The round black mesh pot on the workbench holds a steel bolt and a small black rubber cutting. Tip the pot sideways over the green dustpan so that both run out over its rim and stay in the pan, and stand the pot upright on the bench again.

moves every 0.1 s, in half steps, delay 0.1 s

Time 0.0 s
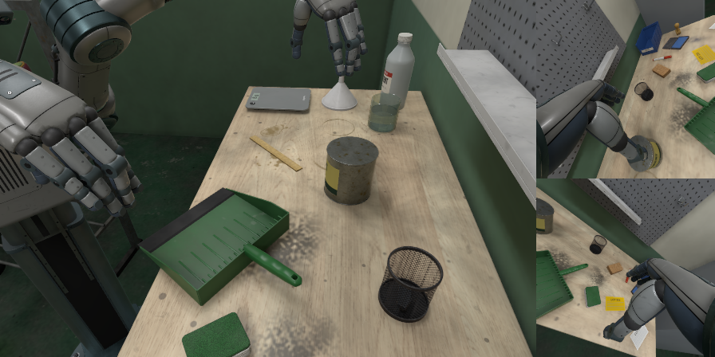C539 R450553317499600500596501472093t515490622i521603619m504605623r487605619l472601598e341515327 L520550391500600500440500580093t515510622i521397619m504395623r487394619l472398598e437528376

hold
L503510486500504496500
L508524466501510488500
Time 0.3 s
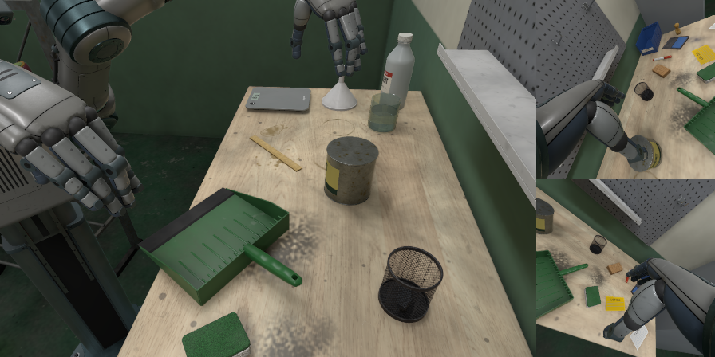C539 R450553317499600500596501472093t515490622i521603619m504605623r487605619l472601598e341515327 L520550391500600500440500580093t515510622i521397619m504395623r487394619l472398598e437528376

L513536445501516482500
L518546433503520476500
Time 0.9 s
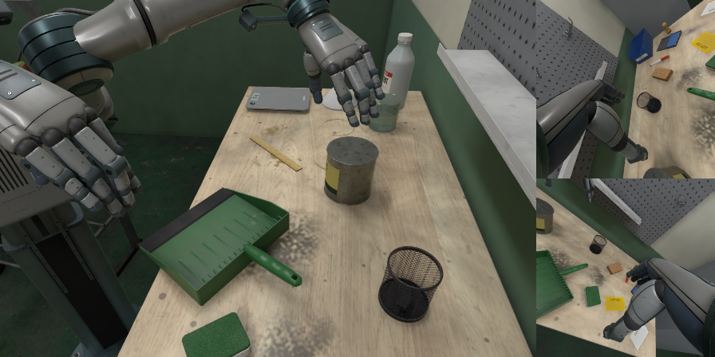C539 R450553317499600500596501472093t515490622i521603619m504605623r487605619l472601598e341515327 L526563371525597499461511591093t515510622i521397619m504395623r487394619l472398598e432535364

L515550443501524474500
L515550445501524474500
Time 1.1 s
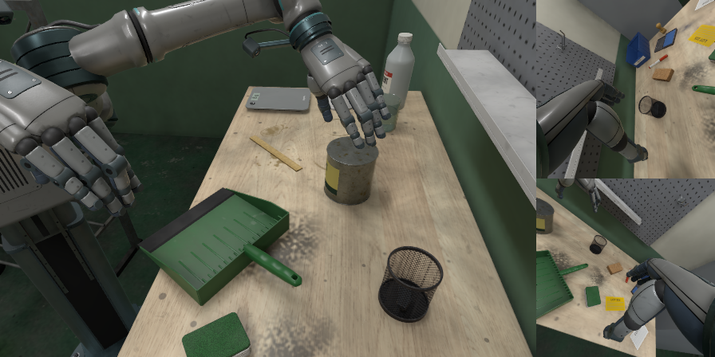C539 R450553317499600500596501472093t515490622i521603619m504605623r487605619l472601598e341515327 L528569365535594497471514595093t515510622i521397619m504395623r487394619l472398598e430538361

L517548449502524472500e493530476
L517548453502524472500
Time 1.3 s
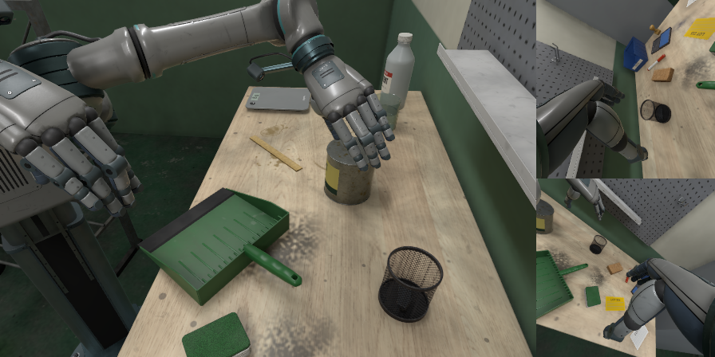C539 R450553317499600500596501472093t515490622i521603619m504605623r487605619l472601598e341515327 L530574359544590494481515597093t515510622i521397619m504395623r487394619l472398598e429541358

L516546457504524472500
L514546461502524472500
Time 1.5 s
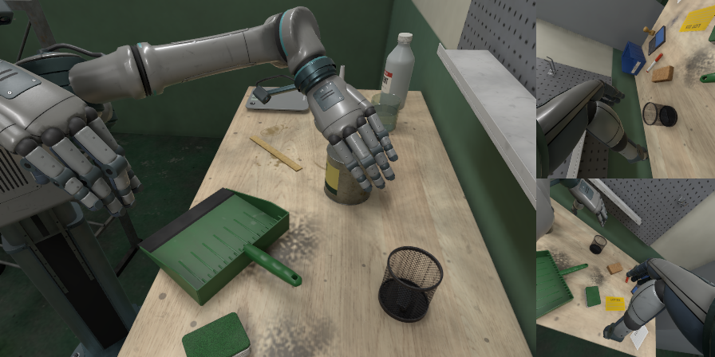C539 R450553317499600500596501472093t515490622i521603619m504605623r487605619l472601598e341515327 L533579354552585491492516598093t515510622i521397619m504395623r487394619l472398598e429544356

L514546465502522472500
L514544467501522474500
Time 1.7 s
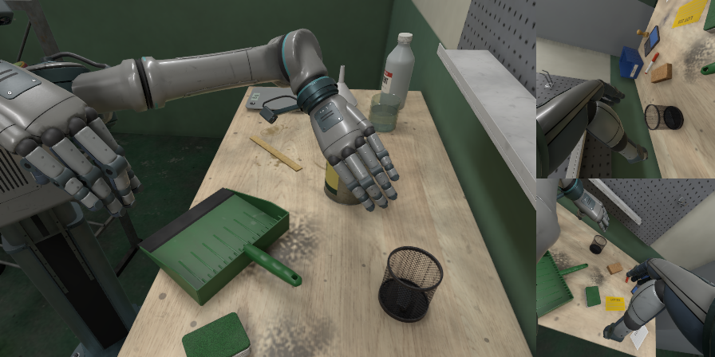C539 R450553317499600500596501472093t515490622i521603619m504605623r487605619l472601598e341515327 L534584349560579486502515599093t515510622i521397619m504395623r487394619l472398598e429547354

L514544471501524474500
L516544473502524472500
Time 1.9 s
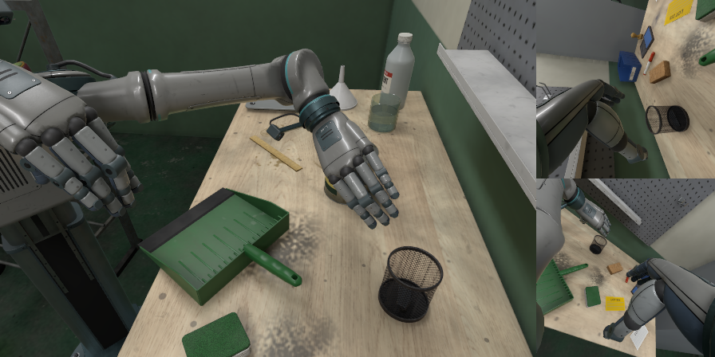C539 R450553317499600500596501472093t515490622i521603619m504605623r487605619l472601598e341515327 L536588346566573482512514598093t515510622i521397619m504395623r487394619l472398598e430549354

L515544477504524472500
L515540481504524472500
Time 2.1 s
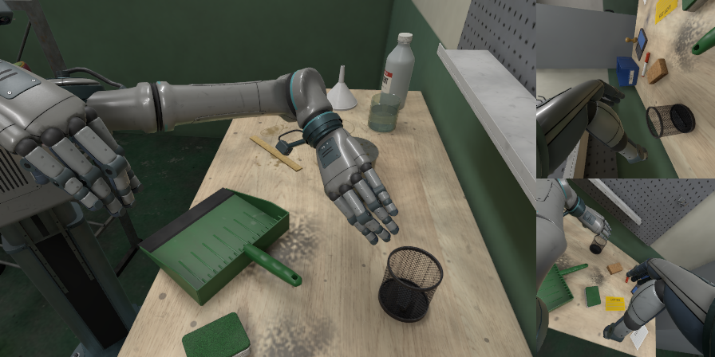C539 R450553317499600500596501472093t515490622i521603619m504605623r487605619l472601598e341515327 L538593343572566476522511597093t515510622i521397619m504395623r487394619l472398598e432551353

L513538485501524474500
L513538491501522476500
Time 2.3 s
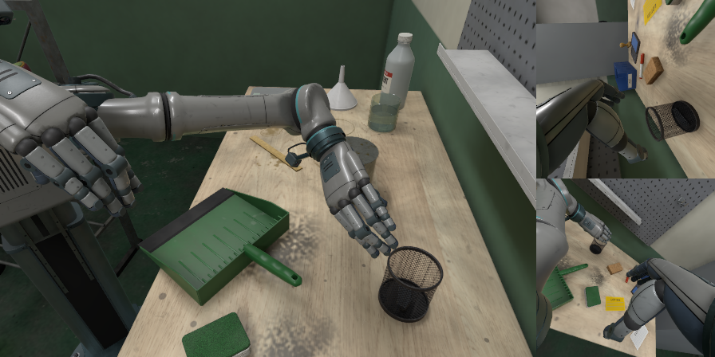C539 R450553317499600500596501472093t515490622i521603619m504605623r487605619l472601598e341515327 L540597340576559470532507595093t515510622i521397619m504395623r487394619l472398598e434553354

L510532493501518478500
L508524494501514482500
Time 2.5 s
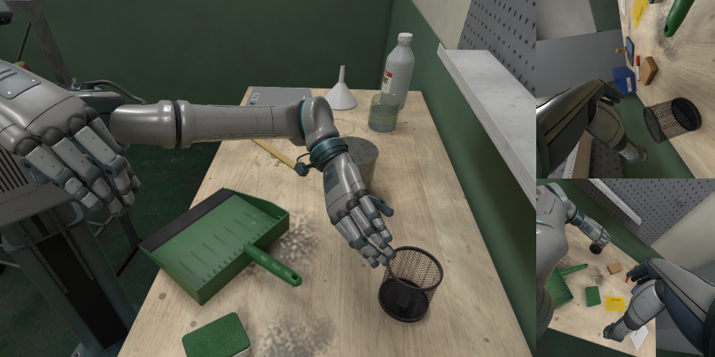C539 R450553317499600500596501472093t515490622i521603619m504605623r487605619l472601598e341515327 L541601339578552465539503592093t515510622i521397619m504395623r487394619l472398598e437556354

L504514498501510490500
hold
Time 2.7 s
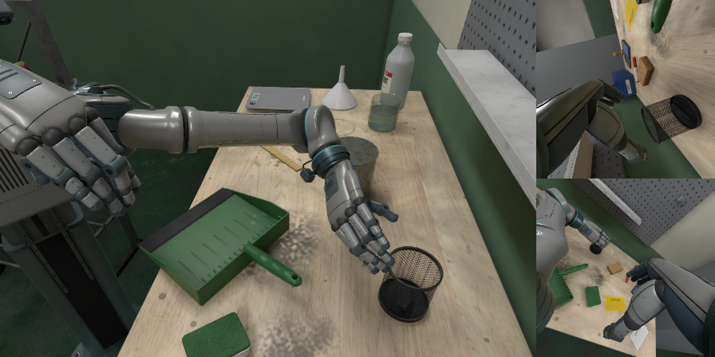C539 R450553317499600500596501472093t515490622i521603619m504605623r487605619l472601598e341515327 L542603339579547461544500590093t515510622i521397619m504395623r487394619l472398598e439557355

L500502500
hold
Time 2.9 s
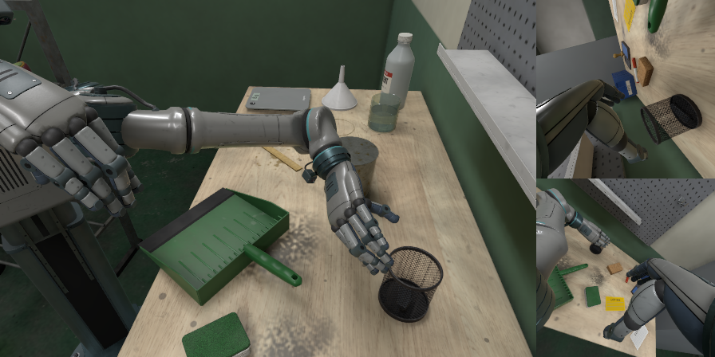C539 R450553317499600500596501472093t515490622i521603619m504605623r487605619l472601598e341515327 L542603339579547460545501589093t515510622i521397619m504395623r487394619l472398598e439558355

hold
L502510500
L506524500
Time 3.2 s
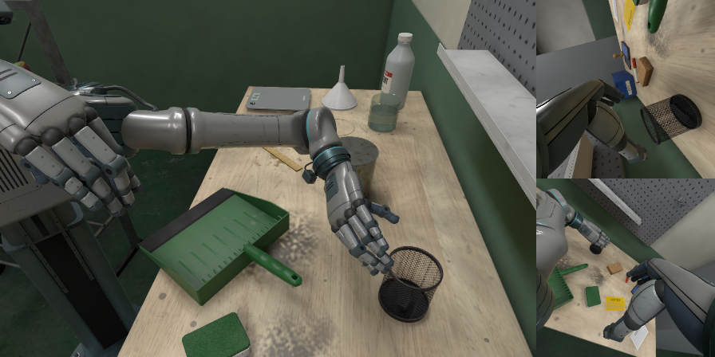C539 R450553317499600500596501472093t515490622i521603619m504605623r487605619l472601598e341515327 L542603338579547460545501589093t515510622i521397619m504395623r487394619l472398598e439558355

L512540499502500498500
L518548495e518530503
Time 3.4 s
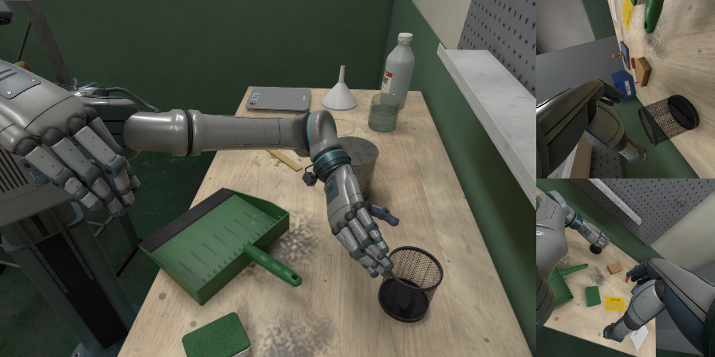C539 R450553317499600500596501472093t515490622i521603619m504605623r487605619l472601598e341515327 L543605338579547460545501589093t515510622i521397619m504395623r487394619l472398598e440559355

L523552491500500500500e522536505
L525554487
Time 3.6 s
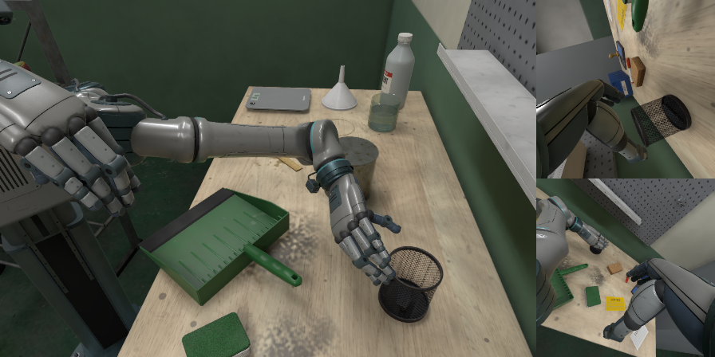C539 R450553317499600500596501472093t515490622i521603619m504605623r487605619l472601598e341515327 L545610338579547461545499589093t515510622i521397619m504395623r487394619l472398598e442562356

L523548489
L519538491t500499500i500501500m500501500r500501500l500501500
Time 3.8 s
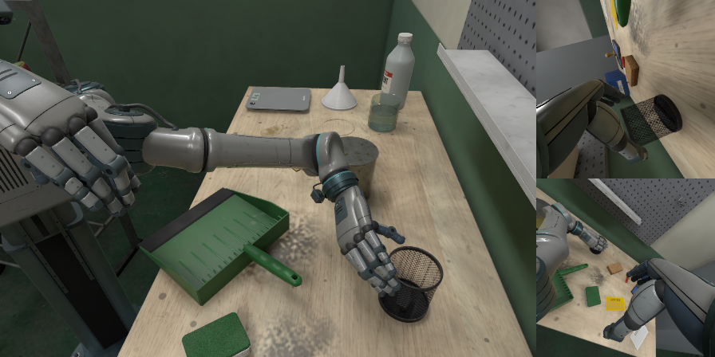C539 R450553317499600500596501472093t515490622i521603619m504605623r487605619l472601598e341515327 L547616337579547460545500589093t515510622i521397619m504395623r487394619l472398598e445566357

L514530493t500495500i500504501m500505500r500505500l500503502
L512522495
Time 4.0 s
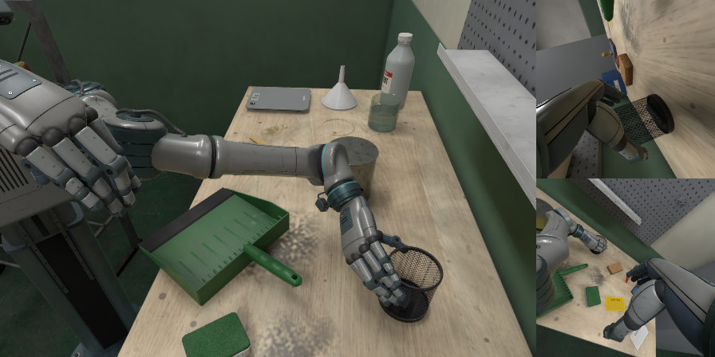C539 R450553317499600500596501472093t515490622i521603619m504605623r487605619l472601598e341515327 L550621336579547461545500589093t515510622i521397619m504395623r487395619l472399599e447568358

L506514496t500495500m500505500r500505500
L502506498t500496500m500504500r500504500l500502501
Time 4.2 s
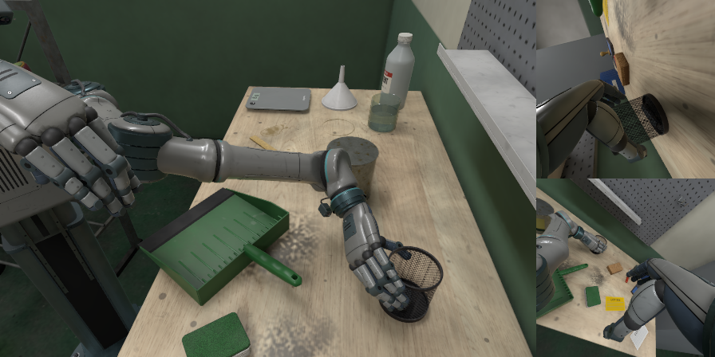C539 R450553317499600500596501472093t515490622i521603619m504605623r487605619l472601598e341515327 L551623335579547461545500589092t515506622i521400620m504399623r488399620l472401600e449570359

Ll500502501
Lt500499500i500497499m500501500l500502501
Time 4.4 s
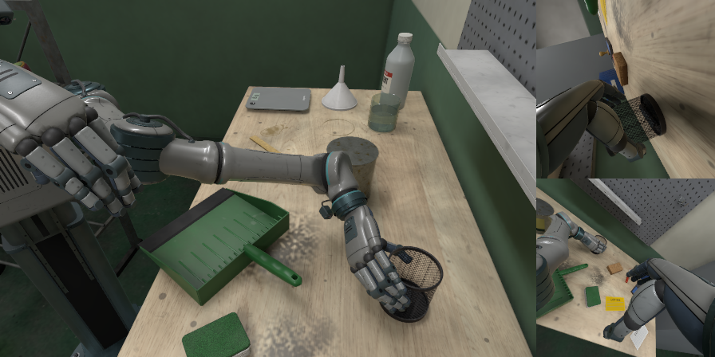C539 R450553317499600500596501472093t515490622i521603619m504605623r487605619l472601598e341515327 L551624335579547461545500589088t515504622i521400620m504401623r488401620l472402600e449571359

Lt500490501i500502501m500503500r500502500l500503501
Lt500488500i500507502m500512500r500511500l500507503
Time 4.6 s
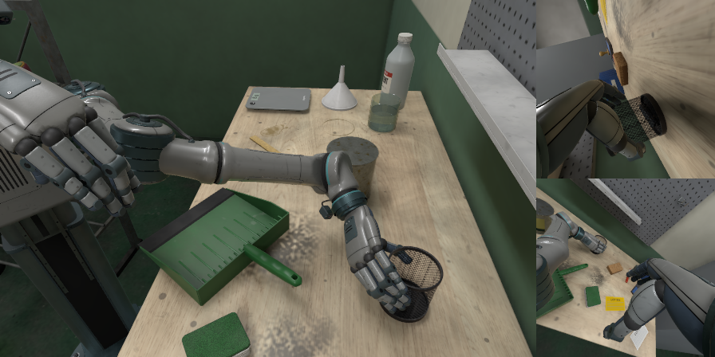C539 R450553317499600500596501472093t515490622i521603619m504605623r487605619l472601598e341515327 L551624335579547461545500589087t515502622i521399620m504402623r488403620l472403601e449571359

Lr500511500
Lt500504499i500508502m500499500r500500499
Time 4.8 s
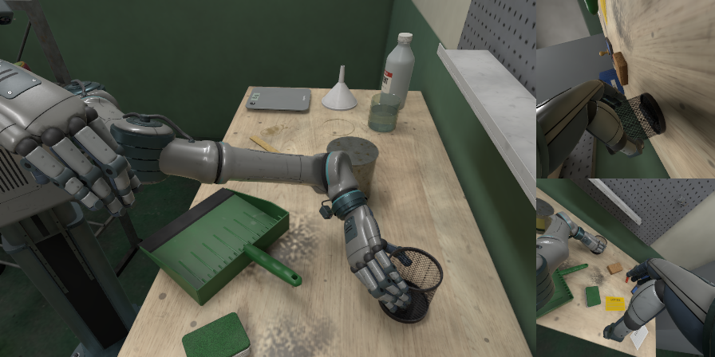C539 R450553317499600500596501472093t515490622i521603619m504605623r487605619l472601598e341515327 L551624335579547461545500589076t515497622i521404621m504407623r488407620l472407603e449571359

Li500509502m500497500r500496500l500494497
Lt500488501i500513502m500503500r500502500l500497499
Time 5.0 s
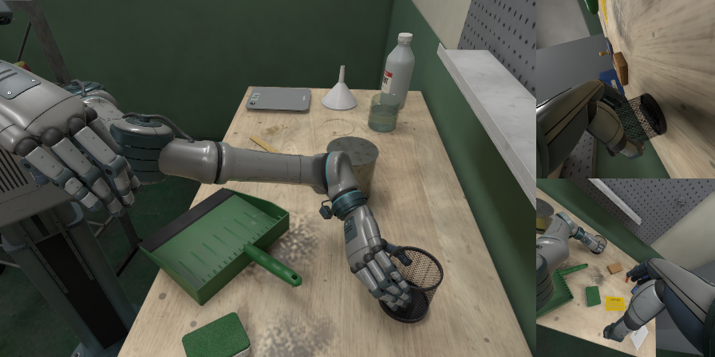C539 R450553317499600500596501472093t515490622i521603619m504605623r487605619l472601598e341515327 L551624335579547461545500589077t516499622i521408622m504407623r487407619l472409603e449571359

Lt501475499i499517501m500509500
Lt501466496i499519500m500511499l500498499
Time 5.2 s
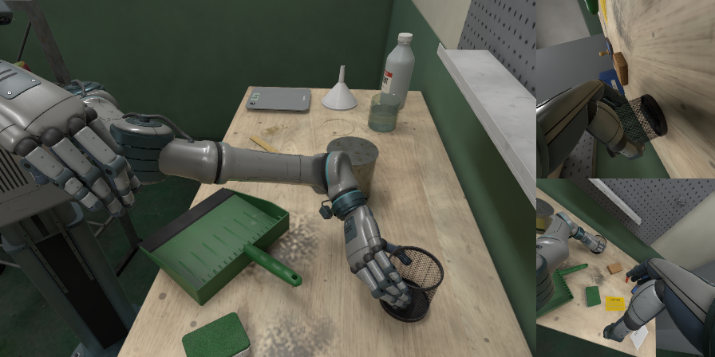C539 R450553317499600500596501472093t515490622i521603619m504605623r487605619l472601598e341515327 L551624335579547461545500589074t515499622i521412623m504408623r487407619l472405602e449571359

Li499519500r500505500l501500500
L500498500i499520500m500508499l500501500
L500494500t502469496i500521500r500505500
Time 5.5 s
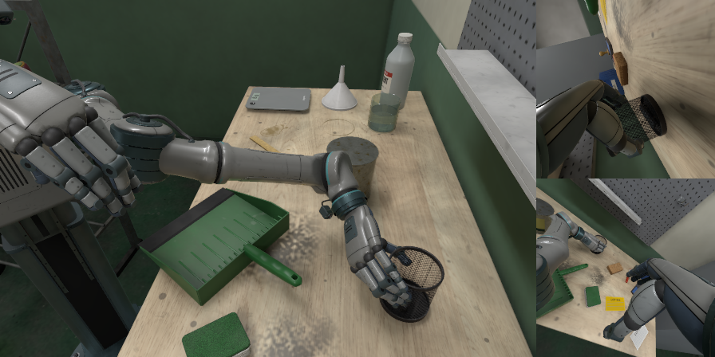C539 R450553317499600500596501472093t515490622i521603619m504605623r487605619l472601598e341515327 L551624335579547461545500589071t515497622i521412623m504410623r487409619l472404601e449571359

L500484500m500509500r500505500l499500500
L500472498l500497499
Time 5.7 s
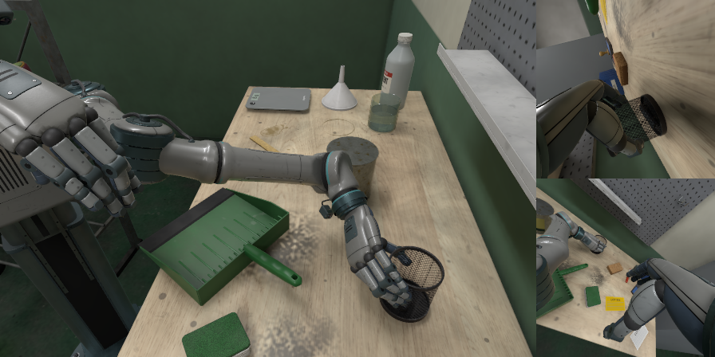C539 R450553317499600500596501472093t515490622i521603619m504605623r487605619l472601598e341515327 L551624335579547461545500589071t516497622i521412623m504410623r487410619l472406602e449570359

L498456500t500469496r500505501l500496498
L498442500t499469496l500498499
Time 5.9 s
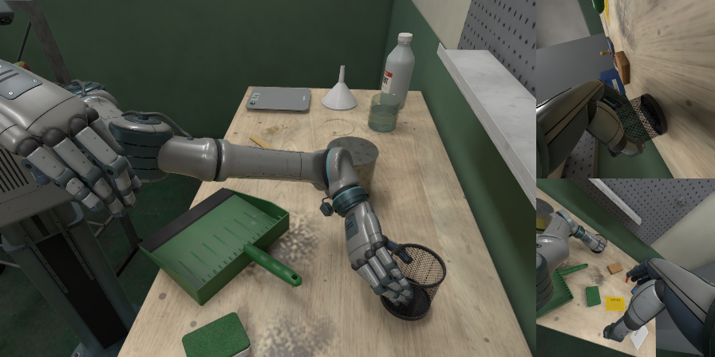C539 R451553317499600500596501472093t515490622i521603619m504605623r487605619l472601598e341515327 L552621335579547461545500589071t517497622i522412623m504410623r487410619l471405602e448569359

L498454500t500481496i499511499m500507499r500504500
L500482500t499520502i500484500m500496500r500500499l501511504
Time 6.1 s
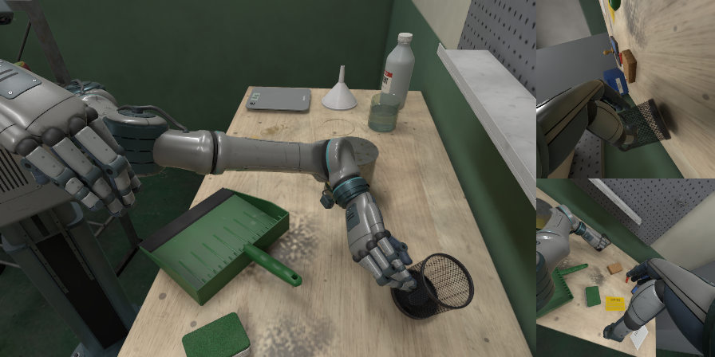C539 R450553317499600500596501472093t515490622i521603619m504605623r487605619l472601598e341515327 L551615335579547460545500589031t516470620i521430623m504418623r487414620l472402601e447566358

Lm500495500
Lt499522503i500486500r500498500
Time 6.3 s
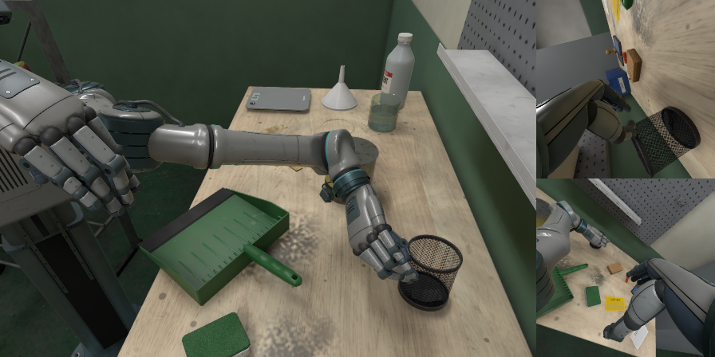C539 R450553317499600500596501472093t515490622i521603619m504605623r487605619l472601598e341515327 L551612335579547461545500589030t516469619i521429623m504420622r487416619l472405602e447565358

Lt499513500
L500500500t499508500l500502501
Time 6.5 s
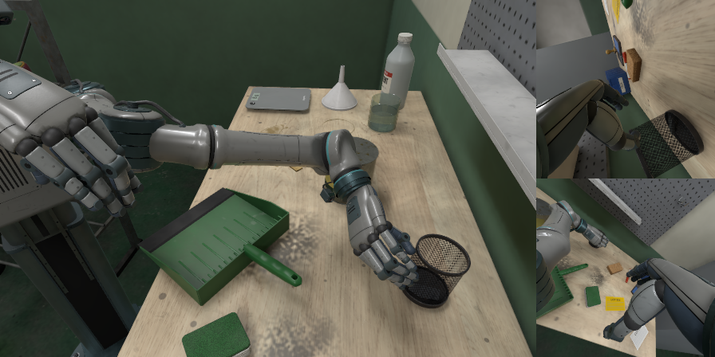C539 R450553317499600500596501472093t515490622i521603619m504605623r487605619l472601598e341515327 L551613335579547461545500589057t515487622i521415623m504415623r487414619l473413604e447565358

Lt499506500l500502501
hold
